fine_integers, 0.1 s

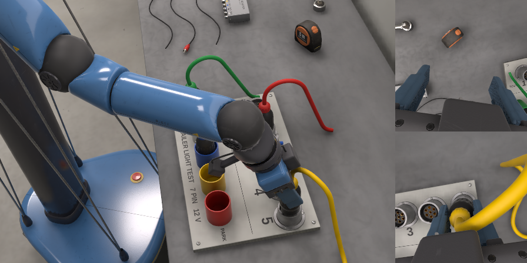R 674 -272 103, 35 15 -93, 40 -91 0, 37. L 571 233 238, 24 0 -97, 0 -100 0, 94. Base. Camera 737 -829 922, -25 61 -75, 96 26 -10
67382,-27160,10309,-29437,-6214,-5782,3695,57104,23258,23827,-31177,47,-3797,9400,0,0,0

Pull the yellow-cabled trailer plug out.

67327,-27110,10268,-29434,-6211,-5761,0,57070,23274,23896,-31177,47,-3803,9400,6,0,6
